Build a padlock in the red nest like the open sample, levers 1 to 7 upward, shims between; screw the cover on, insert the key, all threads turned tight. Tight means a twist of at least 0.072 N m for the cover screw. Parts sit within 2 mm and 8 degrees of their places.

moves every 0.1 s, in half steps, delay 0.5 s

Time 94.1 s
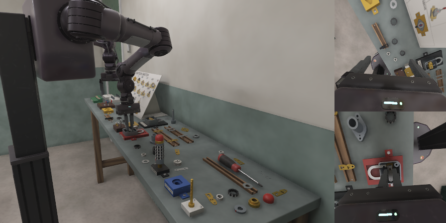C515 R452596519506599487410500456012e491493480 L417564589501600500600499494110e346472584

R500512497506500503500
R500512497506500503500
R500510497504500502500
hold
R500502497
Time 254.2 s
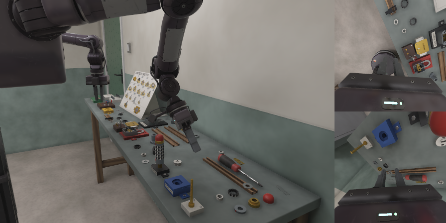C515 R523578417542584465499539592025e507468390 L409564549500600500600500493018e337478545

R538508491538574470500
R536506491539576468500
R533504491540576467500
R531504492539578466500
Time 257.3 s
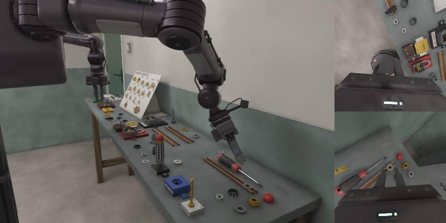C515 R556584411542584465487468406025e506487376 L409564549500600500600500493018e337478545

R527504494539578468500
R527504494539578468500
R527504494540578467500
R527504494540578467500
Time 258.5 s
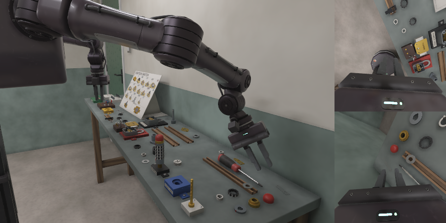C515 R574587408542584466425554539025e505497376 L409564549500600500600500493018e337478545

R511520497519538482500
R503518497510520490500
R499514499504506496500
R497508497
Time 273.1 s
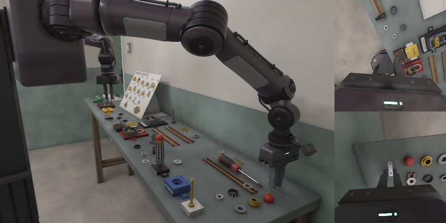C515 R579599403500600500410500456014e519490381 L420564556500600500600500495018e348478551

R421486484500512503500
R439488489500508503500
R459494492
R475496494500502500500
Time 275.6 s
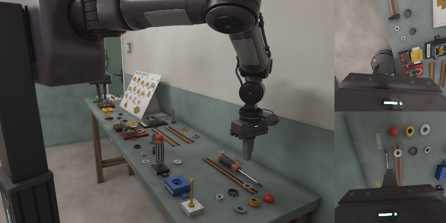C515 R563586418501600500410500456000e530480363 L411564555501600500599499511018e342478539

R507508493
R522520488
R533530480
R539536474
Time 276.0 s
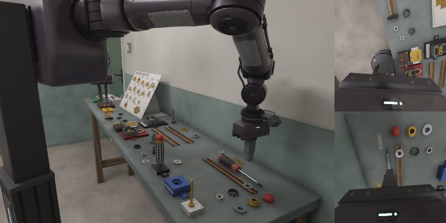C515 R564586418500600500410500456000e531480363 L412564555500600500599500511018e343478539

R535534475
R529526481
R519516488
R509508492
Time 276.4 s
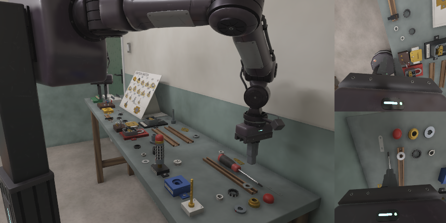C515 R568590416500600500410500456000e532481364 L412564555500600500599500511018e343478539

R504502496
R501500499
hold
hold
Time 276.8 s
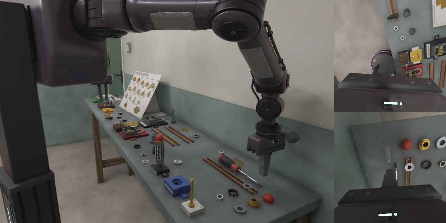C515 R575597412500600500410500456000e533483368 L412564555500600500599500511018e342478539

R497510497
R497522497
R497524497500498500500
R497520500
R496516498
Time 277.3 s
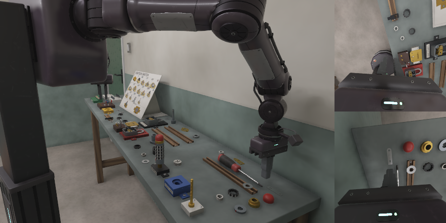C515 R576597411500600500410500456000e533483368 L412564555500600500599500511018e342478539

R499508499
R499504499
hold
hold
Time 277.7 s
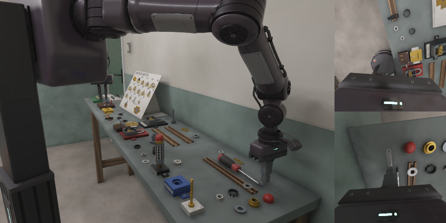C515 R576602411500600500411500455000e534485370 L412564555500600500599500511018e342478539

hold
R503500489
R509500478
R517500459
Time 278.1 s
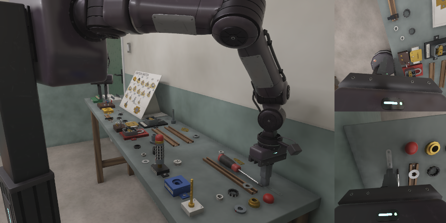C515 R576604411500600500411500455000e534486371 L412564555500600500599500511018e342478539

R523500448
R526500443
R525500445
R520500457
R512500472
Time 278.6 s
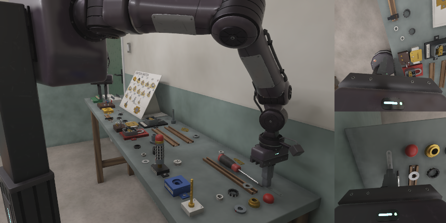C515 R577604408500600500411500455000e534486370 L412564556500600500599500511018e342478539

R503500486500500500500
hold
R499500499
hold
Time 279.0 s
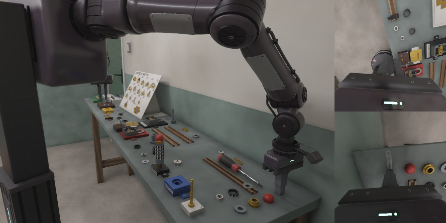C515 R582604398500600500411500455000e533486368 L412564555500600500599500511018e342478539

R499498499
R500488497
R502478496
R505474487507500502500
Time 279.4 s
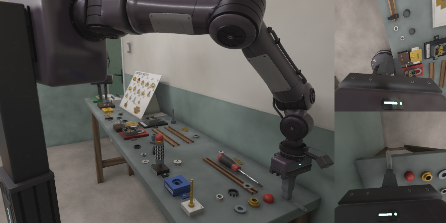C515 R584604394500600500411500455000e532486367 L412564555500600500599500511018e343478539

R509474478514500506520
R511476473518500510500
R512480472519500512500
R511484473517500509500
R509486478514500506500
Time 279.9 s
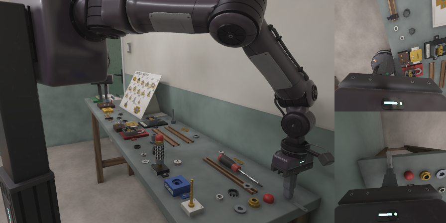C515 R585600392499600502411500455000e531485365 L412564555500600500599500511018e342478539

R506490483508500503500
R503492489504500502500
hold
hold
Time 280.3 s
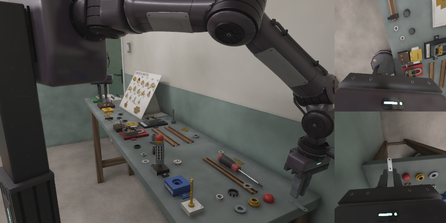C515 R588597387492599514411500455020e531485364 L412564555500600500599500511018e342478539

hold
hold
hold
hold
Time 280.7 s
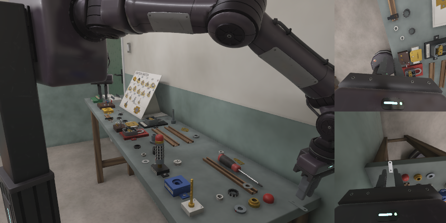C515 R590595384490597520411500455020e531485364 L412564555500600500599500511018e343478539

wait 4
R494514500
R494528500
R494532503
R496530504
R496522504
R497512503
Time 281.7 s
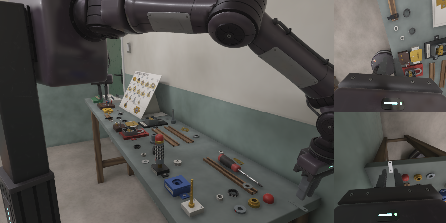C515 R589595384490597520411500455020e531485364 L412564555500600500599500511018e343478539

hold
hold
hold
R497498500500500500490
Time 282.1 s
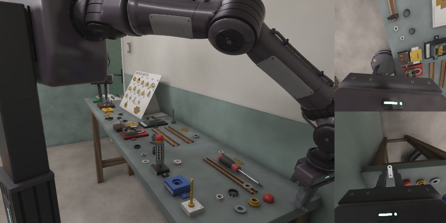C515 R589603384490597520411500455020e532489367 L412564555500600500599500511018e343478539

hold
hold
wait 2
R497498500501500499497
hold
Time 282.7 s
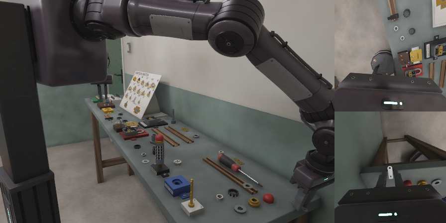C515 R589604385490597520411500455020e532490368 L412564555500600500599500511018e343478539

R497500500500500500497
R497500500500500500497
R497500500500500500497
R497500500500500500497
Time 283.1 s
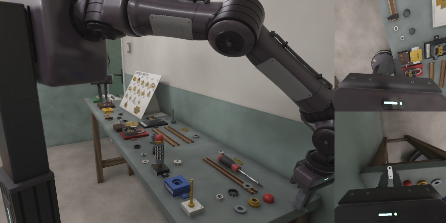C515 R589604385490597520411500455013e532490368 L412564555500600500599500511018e343478539

R497496500500500500497
R497480500500500500497
R496462501500500500497
R484448512500496500497
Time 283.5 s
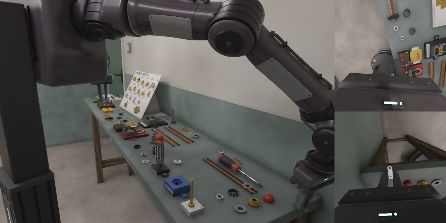C515 R589604385490597520411500455012e532490368 L412564555500600500599500511018e343478539

R470444529500490497497
R452460551499478493497
R436478566497468491497
R432490573497460491497
R432494576497456491497
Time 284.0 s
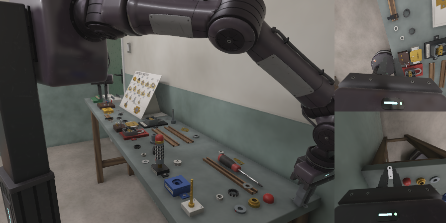C515 R588598385490597520411500455012e531486364 L412564555500600500599500511018e342478539

R430496575496452490497
R432494573496450490497e511494512
R433494569496448493497e518494525
R436494569496446493497e520496533
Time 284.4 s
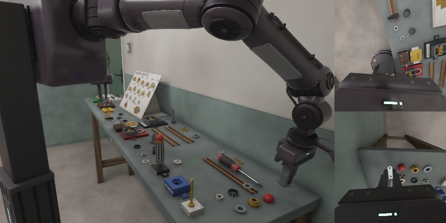C515 R579591395491598518419503442012e527482356 L412564555500600500599500511018e342478539

R436496566495444491497
R436496566495444491497
R437496565494442494497
R439496563493442496497
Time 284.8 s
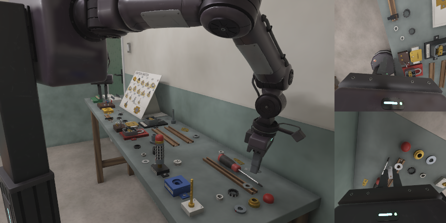C515 R564591412493599512445506417012e527481356 L412564555500600500599500511018e343478539

R440496565492442497506e531494579
R439494563492440497500e527492590
R440494565492440497500e522494598
R439496563492440500500
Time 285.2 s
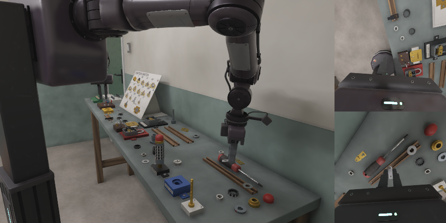C515 R550590427496600505485505401012e531481364 L412564555500600500599500511018e343478539

R439496563492442500500
R439496563490442501500
R439494563491442503500
R437494565490442504500
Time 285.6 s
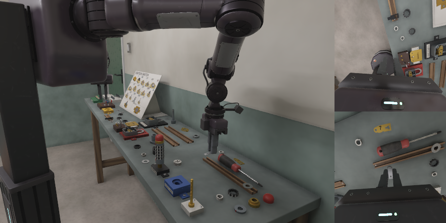C515 R537589442498600498531499405012e537480380 L412564555500600500599500511018e342478539

R437494565490444504500
R436494566490446504500e465498614
R436496566490446507500e455494609
R437494568490448507500
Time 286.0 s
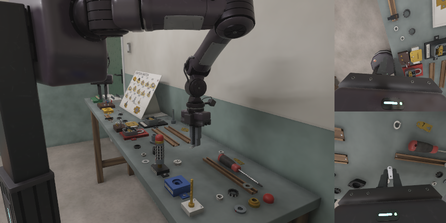C515 R524588456501600490570492429012e539480402 L412564556500600500599500511018e342478539

R435494570490452507500e435494603
R433496569490454507500e422486601
R437494568493460507500e423492584
R442494561494466506500
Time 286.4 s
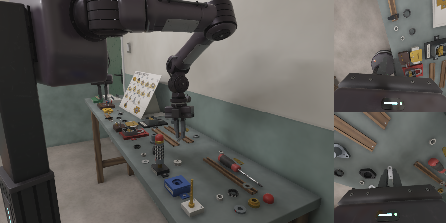C515 R508587474504598483595491472012e531479432 L412564556500600500599500511018e342478539

R451496550494474506500
R462496539496482504500
R475498523499490501500
R487498512501494501500
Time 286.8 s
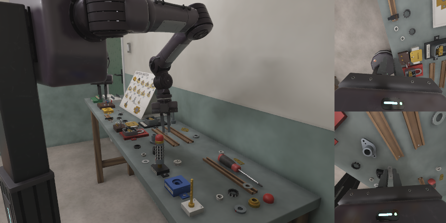C515 R494586490507597476600495509012e516478453 L412564556500600500599500511018e342478539

R496498504
R499498499
R499500496500500500500
hold
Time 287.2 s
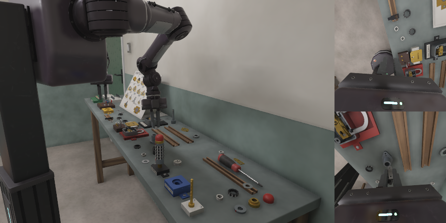C515 R485585500508596474597499525012e506479461 L412564556500600500599500511018e342478539

R500498497 B500501501
B498508511
B495520527
B492530542
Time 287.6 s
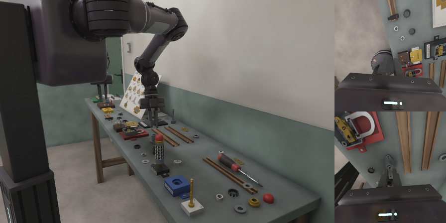C515 R483585502508596474596500528012e504479462 L412564556500600500599500511018e343478539

B490536549
B490534547
B493526535
B497512517
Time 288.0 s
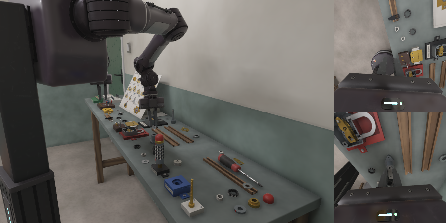C515 R482586503508596474596500529012e502479464 L410564556500600500599500512018e340478539

hold
hold
hold
hold
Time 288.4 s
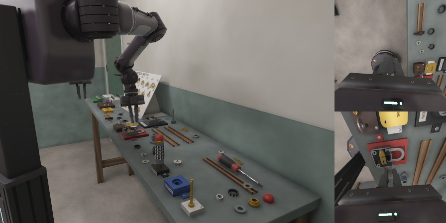C515 R455585520512596475591500542012e482479483 L376564562501600500597499526018e311478534

hold
hold
hold
hold
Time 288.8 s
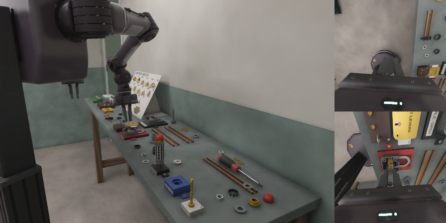C515 R453586521512596476589500545012e479479486 L373563561500600501596500528018e307478534

hold
R504510496
R499522496
R499530496
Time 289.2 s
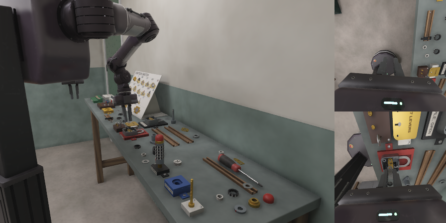C515 R450585522513596476589500545012e477479487 L370564562501600500596499529018e305478533

R502530496
R504524496 L500498497
R504514496 L502498496
R503506494
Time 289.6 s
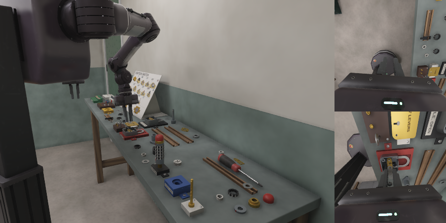C515 R451586522512596476589500545012e478480486 L372564562500600500596500529018e306478533

R502500496
hold
hold
hold
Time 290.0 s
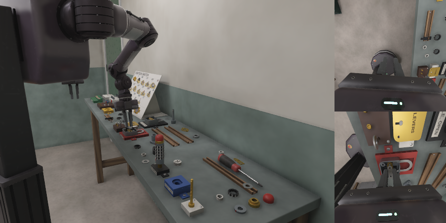C515 R451593522512596476589500545012e476484487 L371564562500600500596500529018e306478533

hold
hold
hold
hold
R502498496
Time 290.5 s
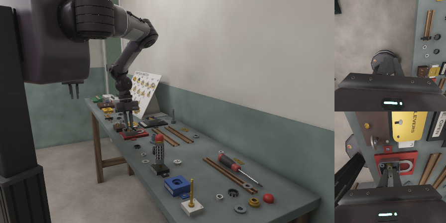C515 R451594521512596476589500545012e476484487 L371564562500600500596500529018e306478533

hold
R502498496
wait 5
R499506499
R496510501500498500500
R496508498
R499506496
hold
hold
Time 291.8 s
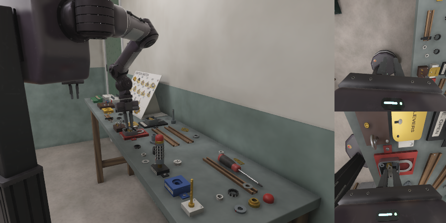C515 R452594521512596476589500545012e476485487 L371564562500600500596500529018e306478533

hold
R501500499501500501500
R500500497506500503500
R500500497507500504500
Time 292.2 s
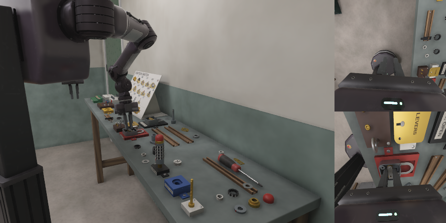C515 R451596522513596476589500546012e475486487 L371564562500600500596500529018e306478533

R502498496506500503500
hold
hold
hold
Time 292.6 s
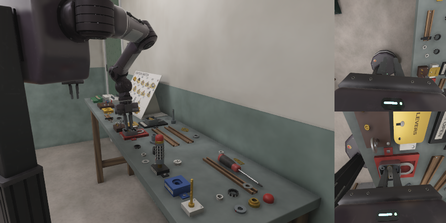C515 R451596522512597478589500546012e477486487 L371564562500600500596500529018e306478533

R500498497500500500510
R500500497500500500506
hold
hold
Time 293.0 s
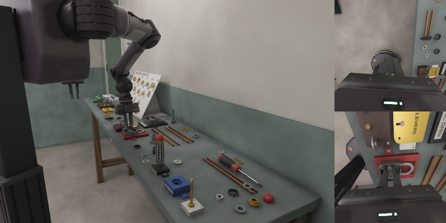C515 R451596522510597480589500546012e479485486 L371564562500600500596500529018e306478533

hold
hold
hold
hold
R502480496500500500506
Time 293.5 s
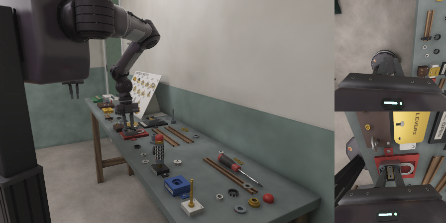C515 R451596522510597480589500546018e479485486 L371564562500600500596500529018e306478533

R506464494500502500500
R522460488503512497500
R536466477504524493500
R555476467505540487500
R565488461506556483500
R568494461509566480500e546496473
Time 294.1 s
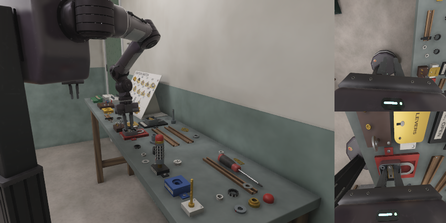C515 R451595522510597480589500546018e479484486 L371564562500600500596500529018e306478533

R565498461510570479500e536484477
R562498463512574478500e533492474
R558498465515574478500e536504471 Le501502501
R556498466515576478500e536506471
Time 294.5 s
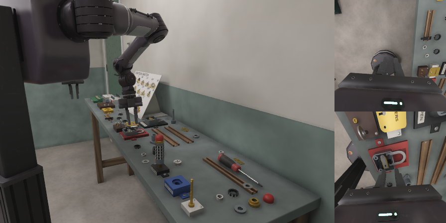C515 R460587516513597480597492523024e491480480 L371564562500600500596500529018e306478533

R556498466516576476500e523490478
R555498467516576476500e520488481
R553496469519578476500
R553498469519578476500
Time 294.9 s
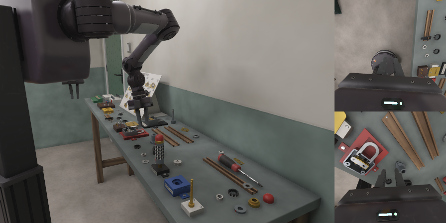C515 R474587509517597480592477468024e500478473 L371564562500600500596500529018e306478533

R552500470522576477500
R552498470522578477500
R550498469523578478500
R550498469525576477500e521502472
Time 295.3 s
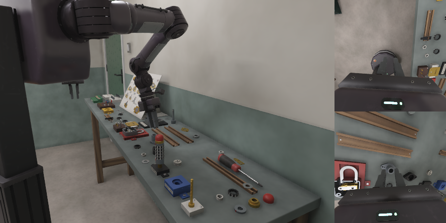C515 R485587503523596481560471425024e505476469 L371564562500600500596500529018e306478533

R549498470526576475500e515492481
R550496472527576477500e510488479
R550496472527576477500e515498475
R552498470530576477500e519506471
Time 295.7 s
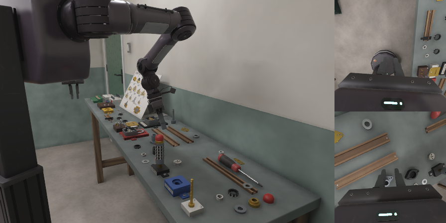C515 R497587497528594481501479402024e511479461 L371564562500600500596500529018e306478533

R552498467530574477500
R553496469530574477500
R553498469533574477500
R553498469533572477500
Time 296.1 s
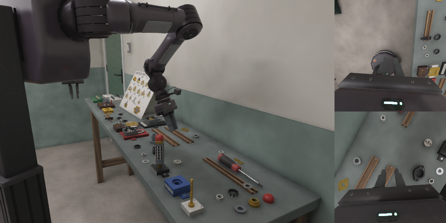C515 R508586490534592481445503417024e516477454 L371564562500600500596500529018e306478533

R553498466533570477500e515504464
R556498466535568478500e514502459
R559498466535568478500e515504458
R560498465535566478500e512506458
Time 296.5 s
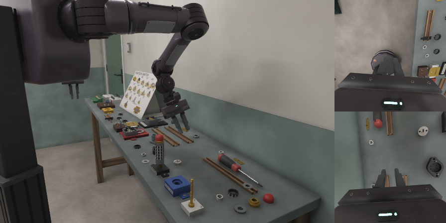C515 R521586483540590481410534471024e521479444 L371564562500600500596500529018e306478533

R560496465535562478500e508512454
R558496465532556481500
R555498465529548484500
R547498472523536486500
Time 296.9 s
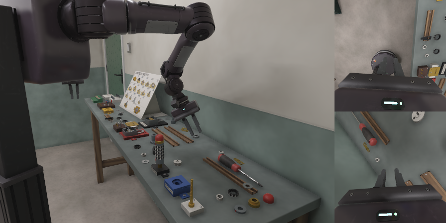C515 R532586477544588481415548523024e523480436 L371564562500600500596500529018e306478533

R537496478516526491500
R524498485510518496500
R514498489506510497500
R506498494503504497500
